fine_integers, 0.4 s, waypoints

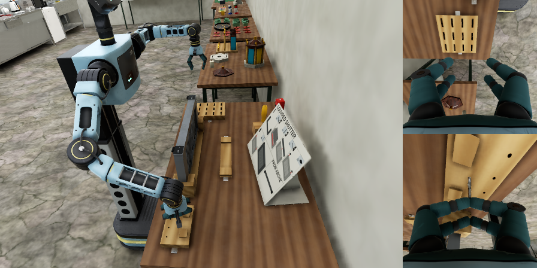R 351 -439 72, -10 33 -94, -94 -33 -1, 0, tips 19 -5 109, 19 6 108, -19 6 108, -19 -6 108. L 365 460 329, 1 1 -100, -100 -1 -1, 57, tips 18 36 131, 19 -37 131, -19 -36 131, -19 36 131. Base. Camera 562 -1030 892, -11 80 -59, 99 9 -8
35090,-43943,7170,-23642,16757,4081,0,1862,-539,10856,1857,561,10844,-1857,629,10800,-1857,-621,10784,36546,45966,32914,-22190,22073,-47,5658,1815,3627,13113,1857,-3650,13128,-1857,-3644,13106,-1857,3632,13093,0,0,0

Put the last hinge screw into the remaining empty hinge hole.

35963,-43987,8157,-19730,18763,4512,0,1863,-348,10714,1857,285,10690,-1857,340,10604,-1857,-410,10634,36542,45986,32905,-22196,22077,-57,5695,1819,3691,13123,1857,-3688,13129,-1857,-3715,13104,-1857,3670,13095,3,-8,2
